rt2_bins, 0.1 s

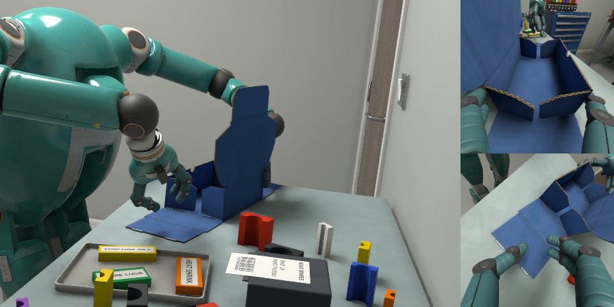R 463 -210 67, -10 63 -77, 57 67 47, 29, tips 0 -23 145, 12 23 146, -12 23 146. L 456 132 51, 2 -91 -42, -100 -2 -1, 126, tips 0 80 143, 12 -78 144, -12 -77 145. Base. Camera 1015 -1120 393, -41 89 -21, 89 44 9

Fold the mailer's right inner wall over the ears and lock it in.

0 128 126 127 125 120 137 194 128 127 128 128 129 128 128 129 129 128 128 128 128 128 128 1 128 128 128 128 128 128 128 128 128 128 128 128
